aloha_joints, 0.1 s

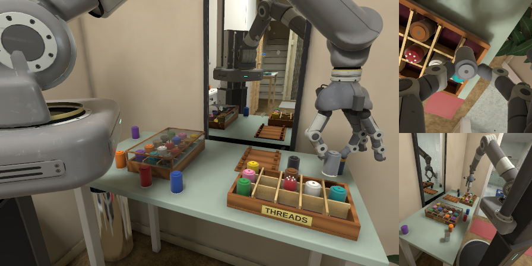R joints -24 47 -29 88 11 58 -16, 684 38 143, 4 -1 -100, 97 -24 4, 31, tips 0 -27 176, 30 94 176, 0 27 178, -30 96 176. Torso joints 787. Base. Camera 222 -392 375, 23 92 -32, 97 -24 -1
[-0.414, 0.816, -0.509, 1.539, 0.194, 1.021, -0.286, 0.20, 0.000, -0.027, 0.176, 0.030, 0.094, 0.176, 0.000, 0.027, 0.178, -0.030, 0.096, 0.176, 0.787, 0.000, 0.000, 0.000]

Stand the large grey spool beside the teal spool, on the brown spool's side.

[-0.385, 0.836, -0.504, 1.501, 0.192, 1.030, -0.303, 0.10, 0.000, -0.019, 0.173, 0.030, 0.094, 0.176, 0.000, 0.013, 0.174, -0.030, 0.095, 0.177, 0.787, 0.000, 0.000, 0.000]
